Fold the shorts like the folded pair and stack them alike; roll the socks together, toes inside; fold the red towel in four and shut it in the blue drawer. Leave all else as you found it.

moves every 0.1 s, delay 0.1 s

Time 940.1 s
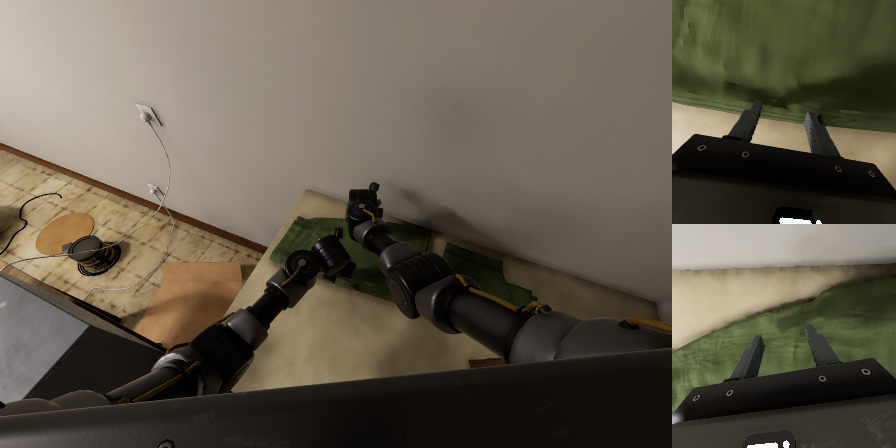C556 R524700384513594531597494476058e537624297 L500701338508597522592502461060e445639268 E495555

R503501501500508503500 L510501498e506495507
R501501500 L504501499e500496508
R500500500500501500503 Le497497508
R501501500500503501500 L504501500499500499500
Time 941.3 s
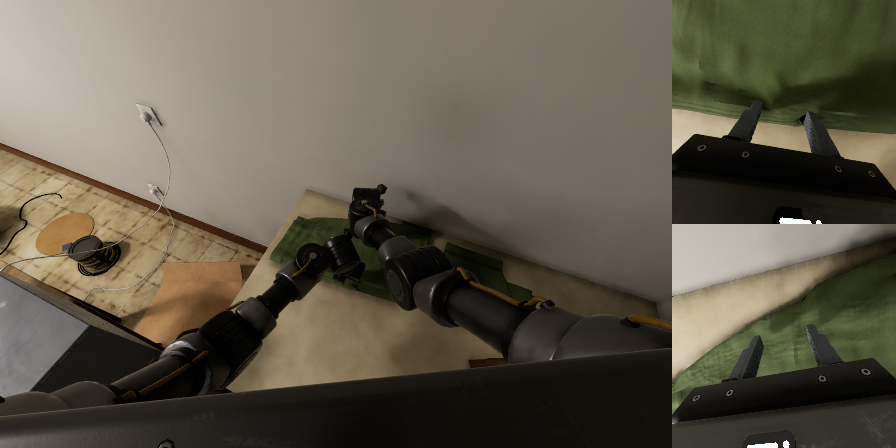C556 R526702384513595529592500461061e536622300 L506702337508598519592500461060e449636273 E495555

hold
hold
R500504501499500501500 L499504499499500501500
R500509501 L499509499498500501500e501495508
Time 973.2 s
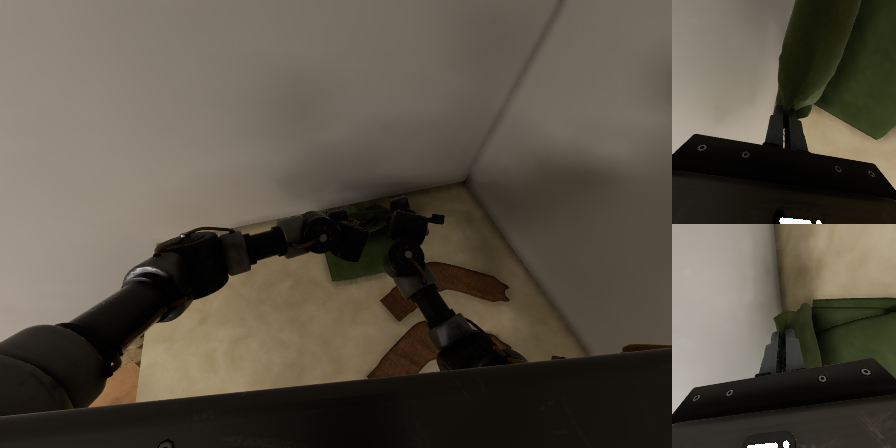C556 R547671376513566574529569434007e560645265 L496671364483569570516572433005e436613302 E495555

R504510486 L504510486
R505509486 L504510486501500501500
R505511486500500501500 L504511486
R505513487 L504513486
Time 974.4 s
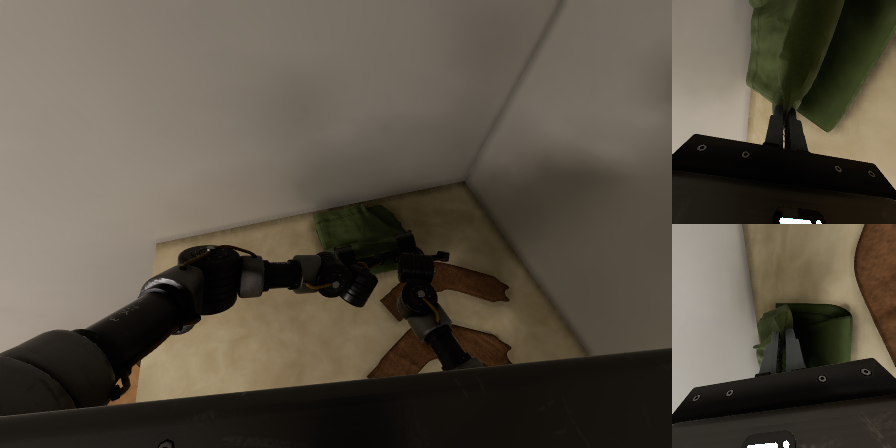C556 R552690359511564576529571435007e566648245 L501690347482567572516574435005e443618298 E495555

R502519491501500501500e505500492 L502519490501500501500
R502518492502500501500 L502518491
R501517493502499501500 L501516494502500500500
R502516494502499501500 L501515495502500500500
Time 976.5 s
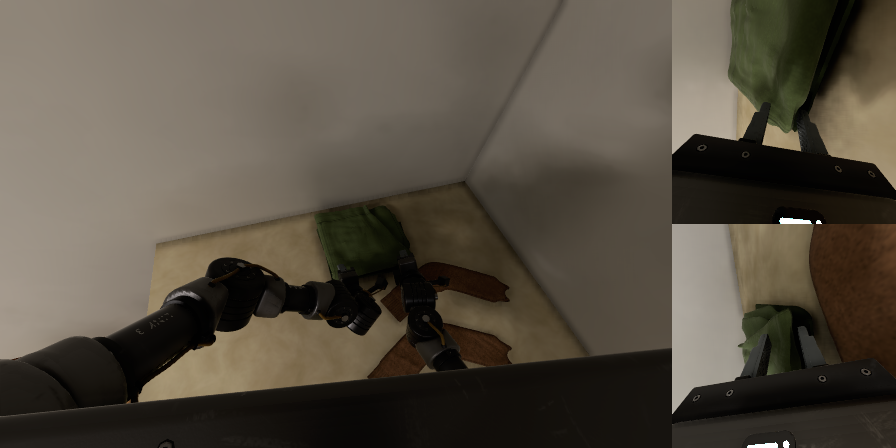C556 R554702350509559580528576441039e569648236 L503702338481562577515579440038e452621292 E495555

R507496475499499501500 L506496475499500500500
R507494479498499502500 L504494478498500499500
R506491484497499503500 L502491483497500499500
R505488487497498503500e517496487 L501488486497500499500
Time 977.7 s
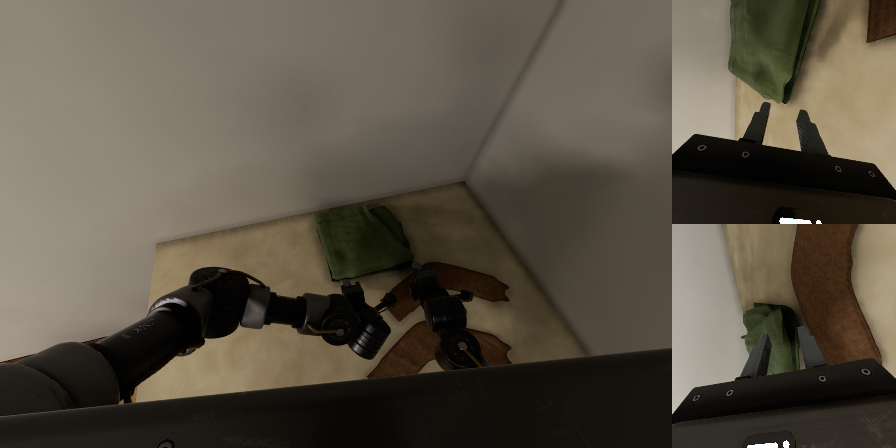C556 R558692335501564577524574437039e580644221 L505692323482567572515575435038e444625290 E495555

B499500496
B495500485
B489500470
R502499498 B483501455
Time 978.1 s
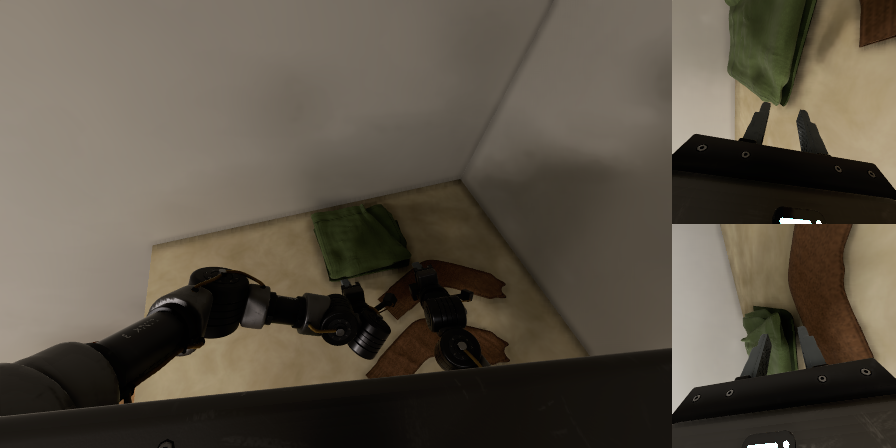C556 R559692335502565576525574437039e581644220 L505692322482567572515574435038e445624289 E495555

L502499497 B478501443
B475501434
L501499499 B474502430
B474502428
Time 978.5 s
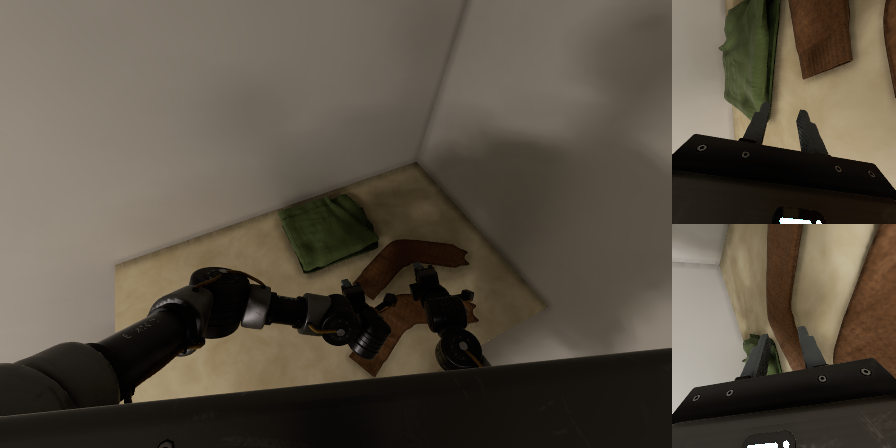C556 R558692336501564577524574437039e580644221 L505692323482567572515575435038e444625291 E495555

R500500500 B474502433
R500500500 B477501441
B480501449
B485501460
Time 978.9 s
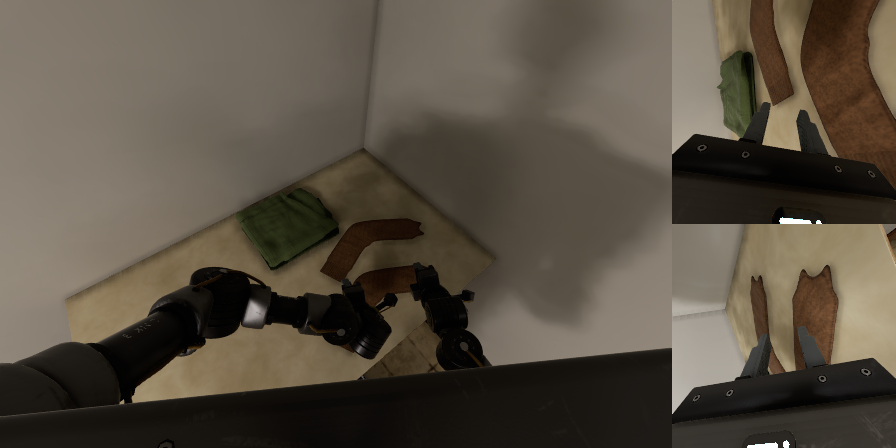C556 R559692336501564577524574438039e580644224 L505692323482566573515575435038e443625291 E495555

R498500501 B491500475
L498501501 B496500490
R498501503
hold
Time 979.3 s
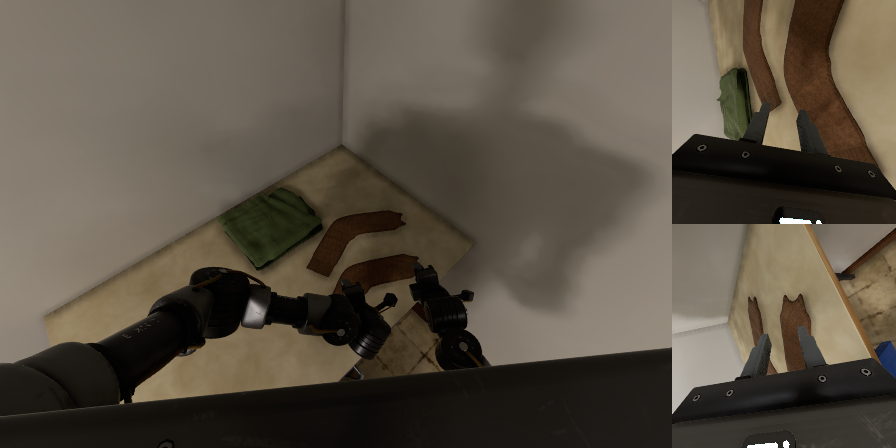C556 R558692336501564577524574438039e580644221 L505692323482566572515575435038e444625291 E495555

hold
hold
hold
hold
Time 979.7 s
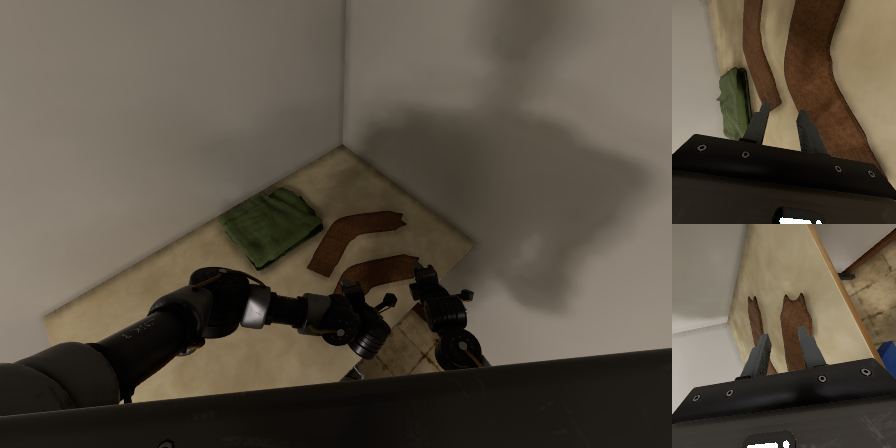C556 R558692336501564577524574437039e580645221 L505692323482567572515575435038e444625291 E495555

hold
Le505500499
hold
Le508500499
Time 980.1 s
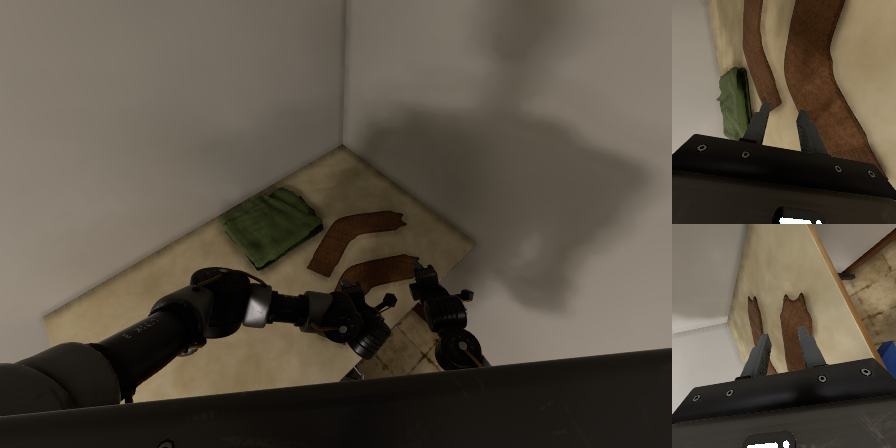C556 R559692336502564577525574437039e581644221 L505692323482567573515575435038e445624290 E495555

hold
Le510499499
R499500502500498499500 L498500501500497498500
R499500503499497498500 L496500503499493495500
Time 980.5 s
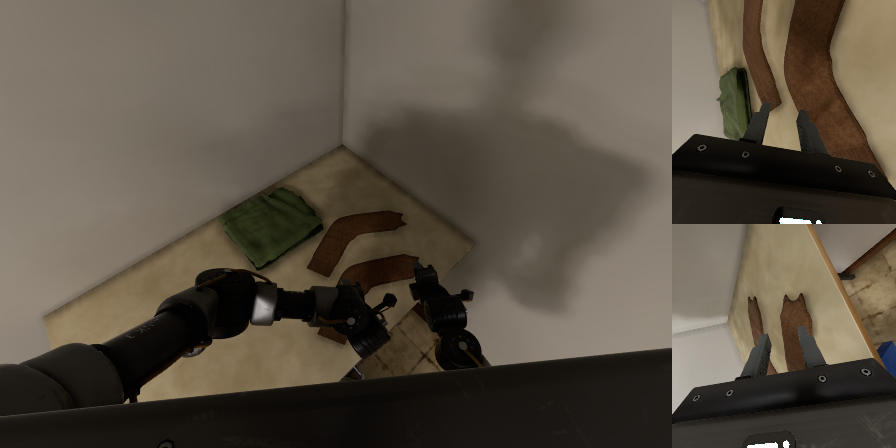C556 R558692336501564577525574437039e581645221 L505692323482567573516575435038e448624290 E495555

R499500504498496497500 L494501504499492494500
R498500504498495496500 L495500504499492493500
R498500504499495496500 L495500503500492493500
R498501504499495497500 L495501503500491493500
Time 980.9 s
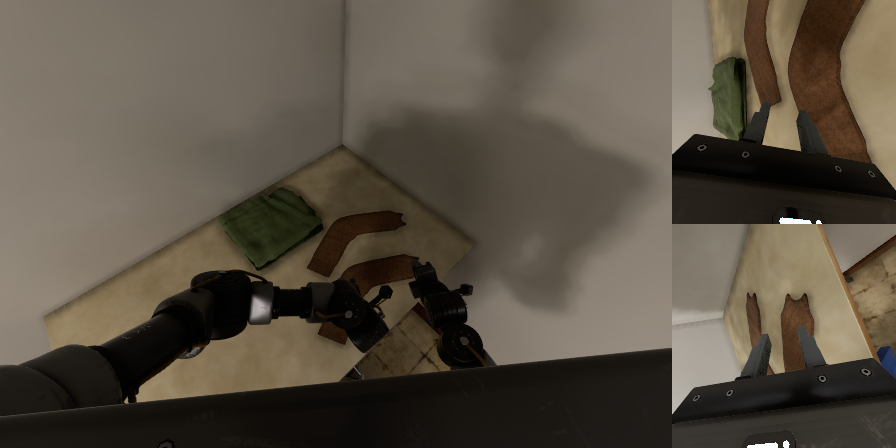C556 R558692337500566575532571438039e582645223 L503692324480569569530572437038e446625290 E495555

R499501505498495497500 L495501503499491493500
R499500505498495497500 L495501504499491493500
R498500506499495496500 L495501504500490492500
R498501506499495496500 L495500504500490492500
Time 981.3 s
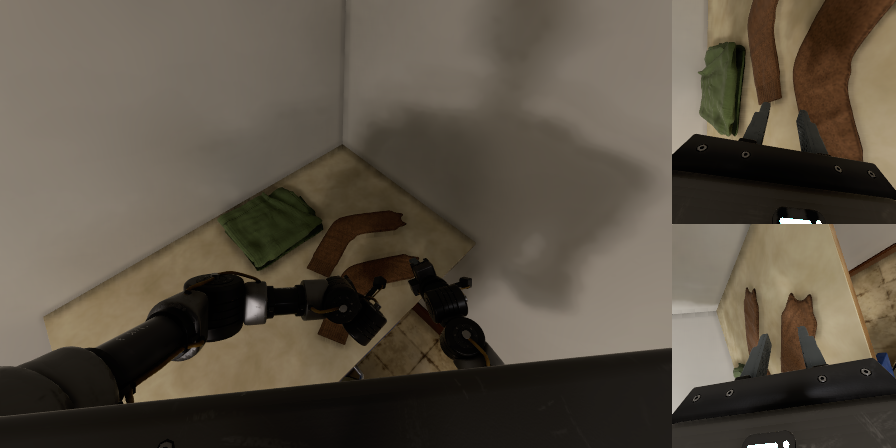C556 R557692339498568574540568439039e585645226 L501692326479572566545567441038e443626289 E495555

R498500507498494496500 L495500504499490492500
R499500507498494496500 L494501504499490492500
R499501507498494496500 L495501504499490491500
R499501508498494496500 L495501504500489491500
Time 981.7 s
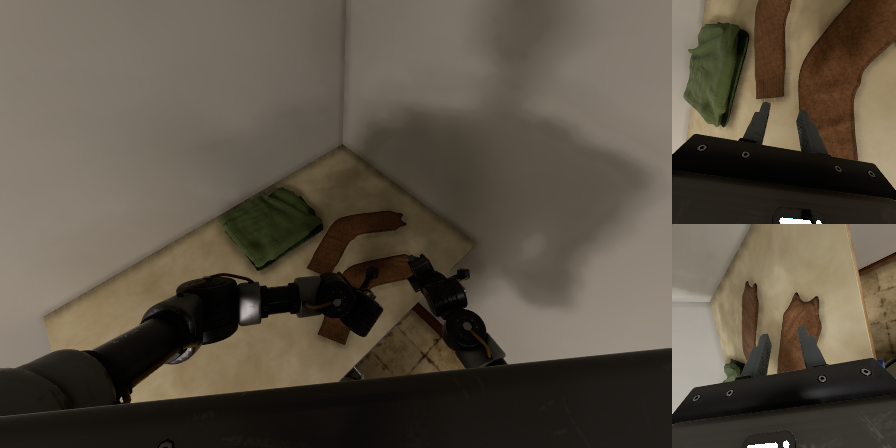C556 R557692343495570572550564441039e587644232 L499693328478576561563559450038e440627288 E495555

R498501509498494496500 L494501505500489491500
R498501509498494496500 L494501505499489491500
R498500510498493495500 L495501505499488490500
R499501510498493495500 L495501505499488490500
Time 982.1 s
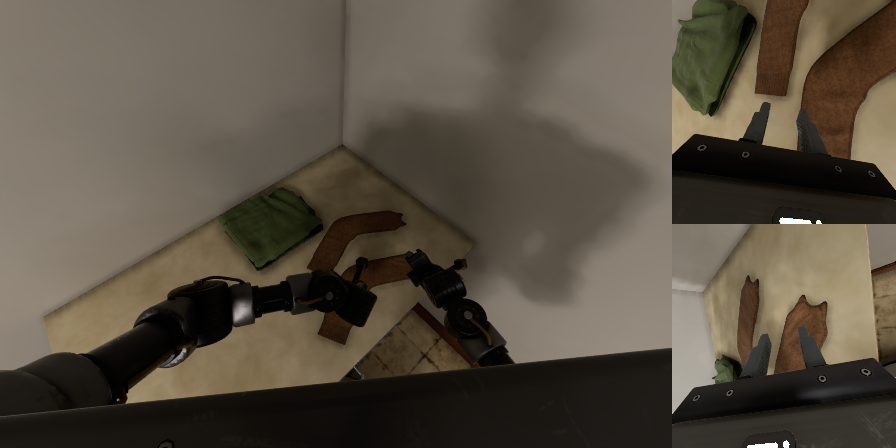C556 R556693346494572569557559444039e589644236 L497693329478579557576551459038e437628287 E495555

R499501511498493495500 L495502505499488490500
R498502510498493495500 L495501505500487490500
R498501511498493495500 L495501505500487489500
R498501512497493495500 L495501505499487489500
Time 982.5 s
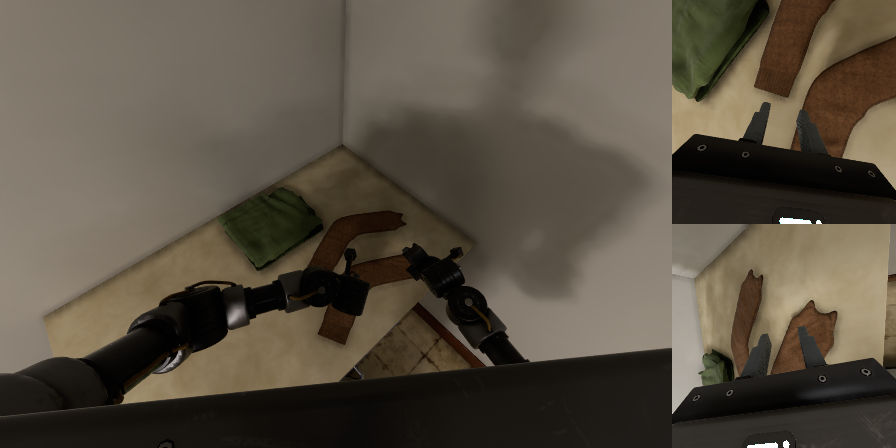C556 R556694350492574567567553448039e591644242 L495693331480582553589538474038e434630285 E495555

R499501513497492495500 L494502505499487489500
R499501513498492495500e505496520 L495502506499487489500
R499502513498493495500 L496501506499487489500
R499502513498493495500 L496501505499486489500
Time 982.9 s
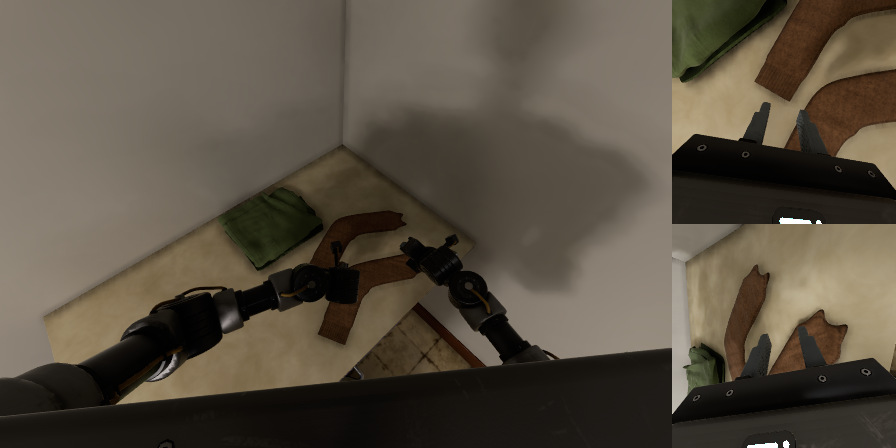C556 R555694357491577563577545455039e592642252 L492694334485587547598521494038e431633281 E495555

R499501513498493495500 L496502505500486489500
R498501513497492495500 L496502506500487490500
R498502514497492495500 L496501506499487490500
R499501514498493495500 L496501506499487489500e497504494
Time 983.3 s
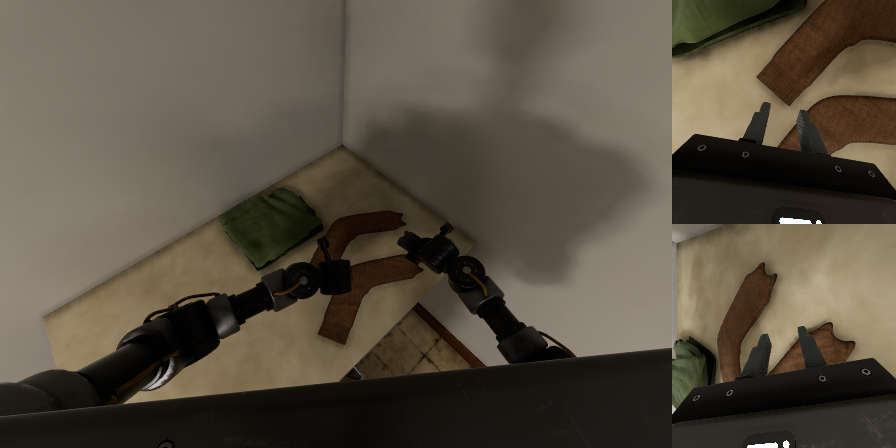C556 R555695362490580559585538463039e592641260 L491695337489589544599506513038e429635278 E495555

R499501514498493495500 L496502505499487490500
R499502514497492494500 L496501505498486491500
R499502514497491494500 L497502505497486493500
R499502513497491495500 L497502505496486494500
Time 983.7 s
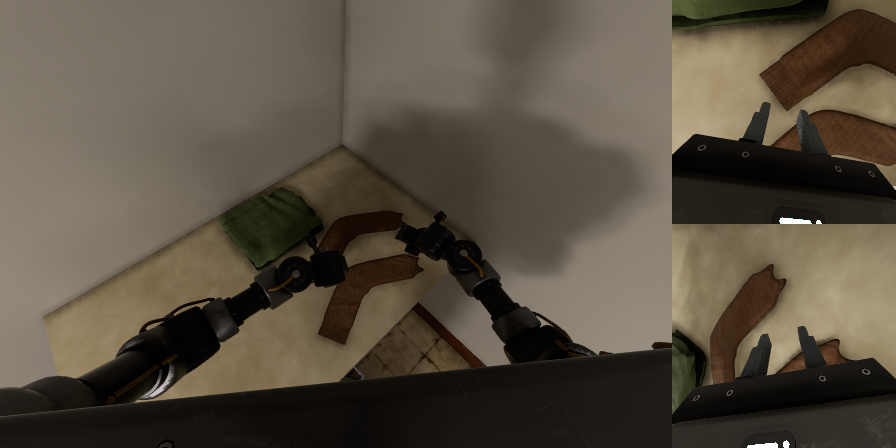C556 R554696367490583555591530470039e591639267 L489695339493591540595494530038e429636275 E495555

R499502514497491495500 L497502506496486495500
R499503515497491495500 L498503506496486495500
R499503516497491494500 L499503506496486495500
R500503515497492495500 L498503506496487495500
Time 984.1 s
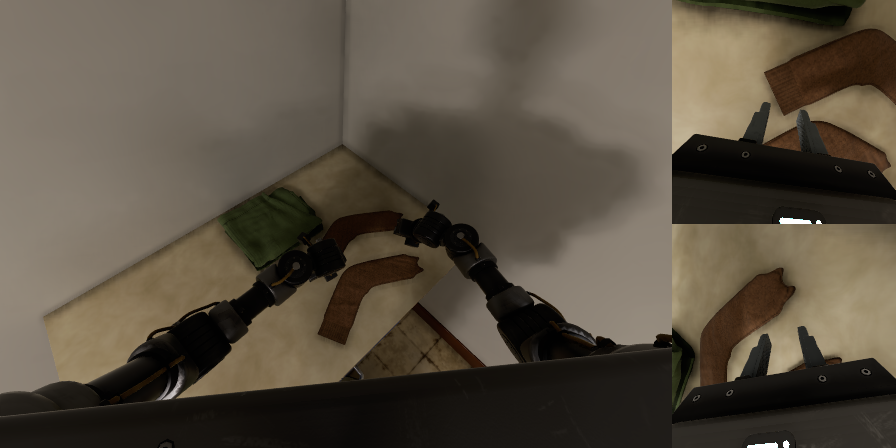C556 R554697374490586550596521483039e589636278 L488697341493595532585490551038e435637273 E495555

R499503515497492495500 L499503506497488495500
R499503514497492495500 L499504506497488496500
R500503514498493495500 L500503506497488496500
R500503514498493496500 L500503506497488496500
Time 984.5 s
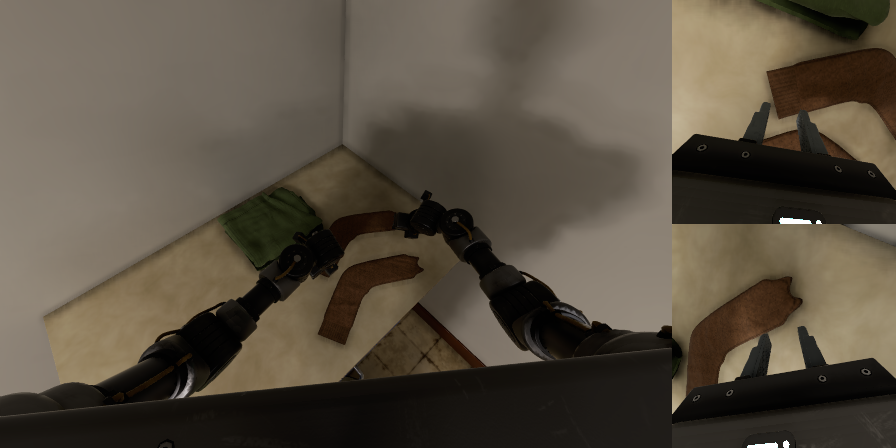C556 R554698380491588546599514492039e587632285 L488698344494596526575487565038e439637272 E495555

R500503514498493496500 L501503506497489496500
R500502515498493496500 L500503506497490496500
R500503514498493495500 L500503506497490496500
R499503514498494496500 L500503505497490496500
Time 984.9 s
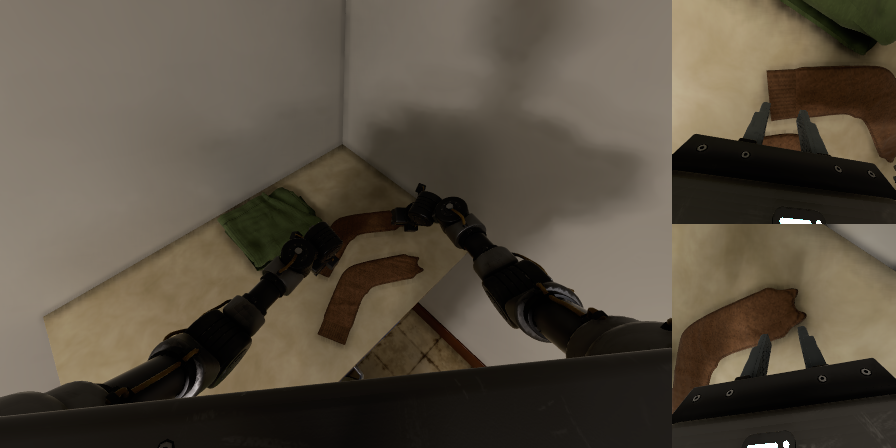C556 R554700386491590542600509502039e584628294 L488700346496598521563487576038e443636273 E495555

R499503513498494496500 L500503506497490496500
R500502513498494496500 L501502506497490496500e506495507
R501502513498494496500 L501502505498490497500e505495507
R500502513498494496500 L501502505498491497500
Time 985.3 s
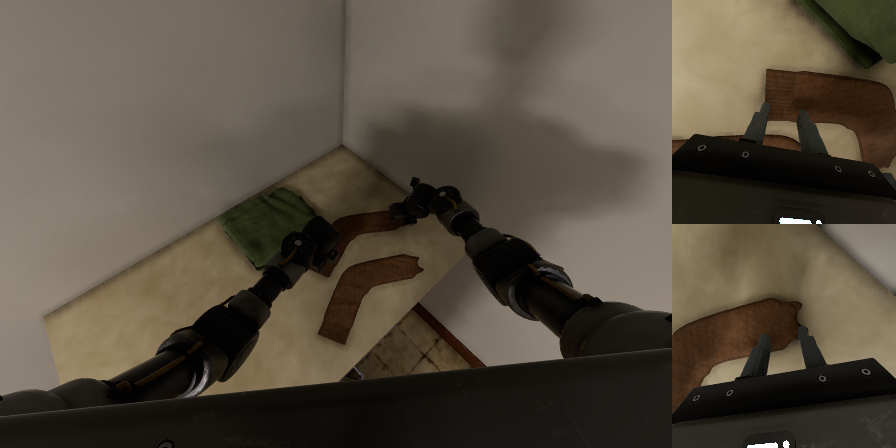C556 R554701391493592539599503511039e579622302 L488701349498599516551487585038e447635275 E495555

R500501509 L501502503498494497500
hold
R500500500500500500500
hold
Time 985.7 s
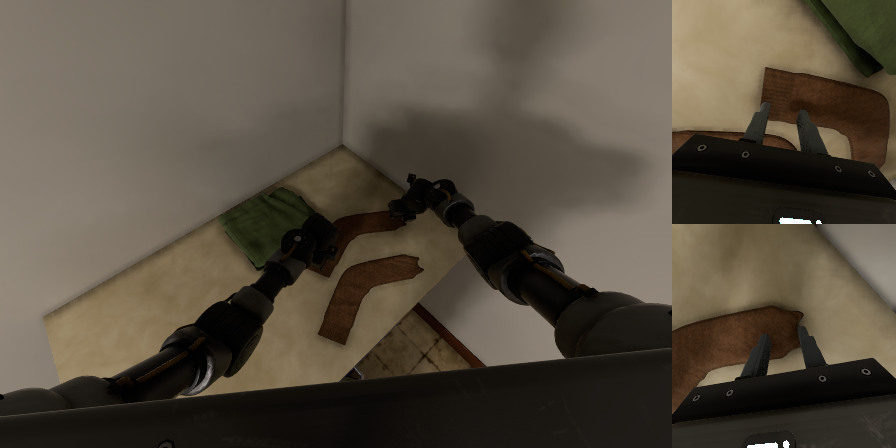C556 R554702394494593537599500515039e575617308 L489701350501599514544487589038e449634277 E495555

hold
R499503499 L498504500499500500500
R497507499 L497508501497500500500
R496510500 L497510501495500500500
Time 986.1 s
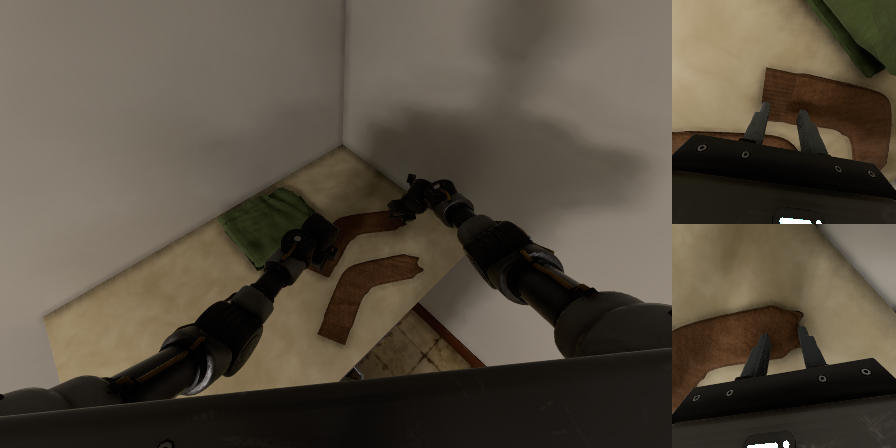C556 R554702394494593537599500515039e574617309 L488703350500599513544488589038e449633277 E495555

R496510501 L497511501495500500500
R495511500 L497512500495500500500e504489515
R495511499 L497512499495500500500e502488517
R495509500 L497510500495500500500e504488516
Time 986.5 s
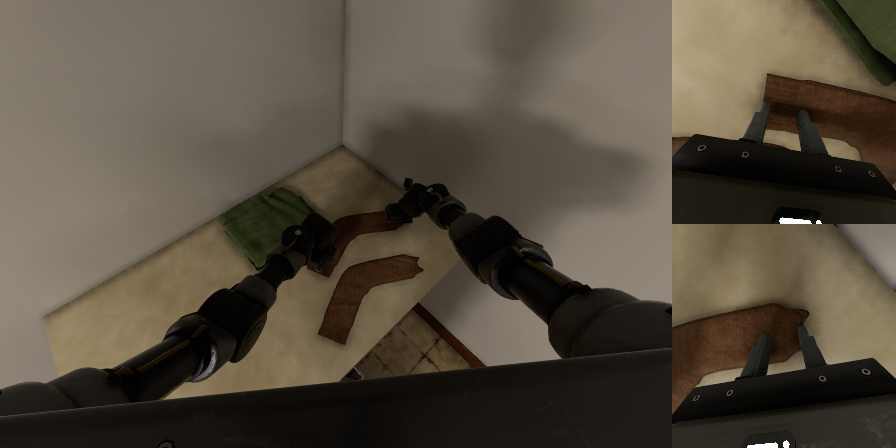C556 R552707394494593537599500515039e569616310 L487708350500600505544495590038e451630282 E495555

R497508500 L497509500495500500500
R498505500
hold
hold
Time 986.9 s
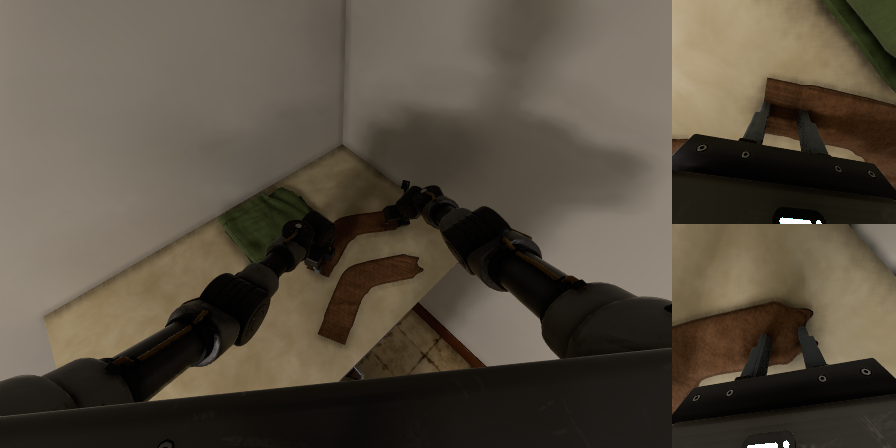C556 R551709395494592538599500515039e564613314 L486710350500600500544500590038e453625288 E495555

hold
R500503499499500500495 L500503499500500500495
hold
L499502500
R500502499500500500497
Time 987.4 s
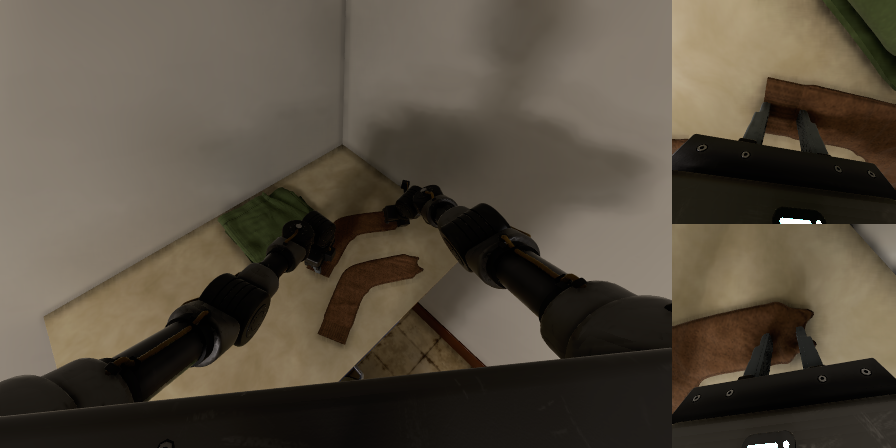C556 R551709395494593537599500515034e563611315 L487710350500600500544500590037e453625288 E495555

R501502499500500500490
hold
R501503499499500499509
hold
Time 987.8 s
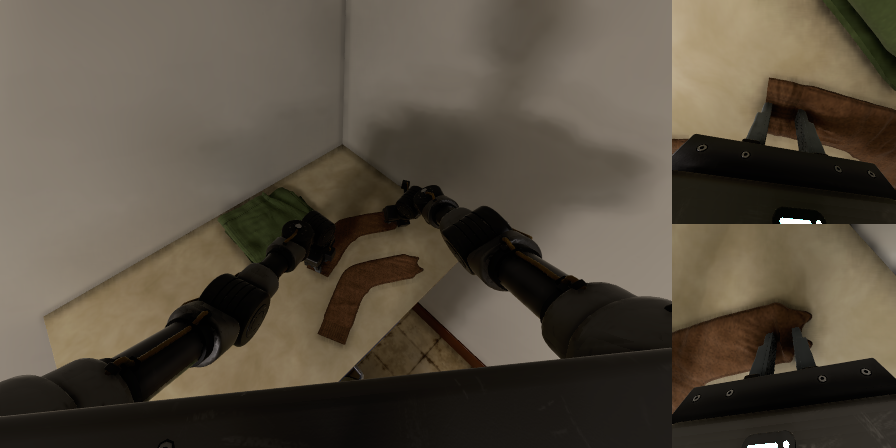C556 R551709395494592538599501515024e564612314 L486710350500600500544500590033e453625287 E495555

hold
R500502499500500500500
hold
hold
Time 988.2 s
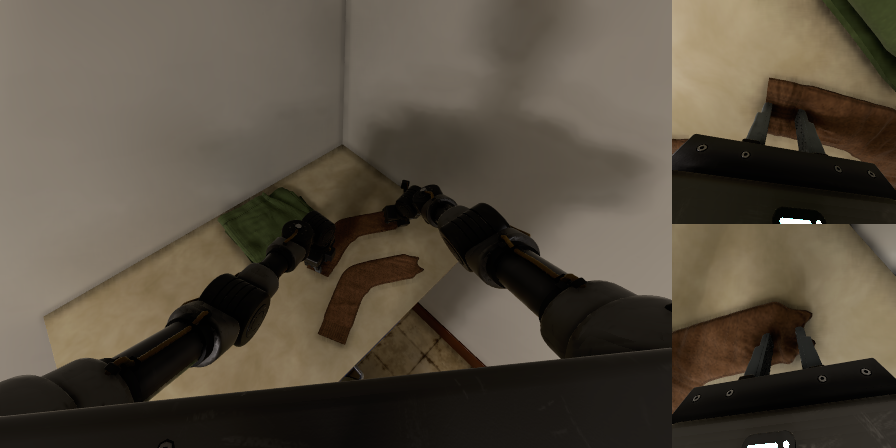C556 R551709395494593537599500515033e563612315 L486710350500600500544500590033e453625287 E495555

hold
hold
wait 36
R500503499499500500493 L499502500500500500493
hold
